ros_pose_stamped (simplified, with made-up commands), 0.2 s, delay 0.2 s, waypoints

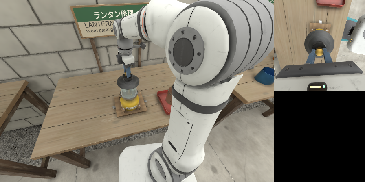R 477 143 303, 0 0 -100, -95 -30 0, 27. Camera 2 142 676, 67 -7 -74, -11 -99 0
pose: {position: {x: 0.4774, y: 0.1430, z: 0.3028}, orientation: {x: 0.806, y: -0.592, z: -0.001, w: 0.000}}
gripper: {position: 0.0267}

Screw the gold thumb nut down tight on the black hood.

pose: {position: {x: 0.4769, y: 0.1424, z: 0.3037}, orientation: {x: 0.710, y: -0.705, z: -0.001, w: 0.000}}
gripper: {position: 0.0000}
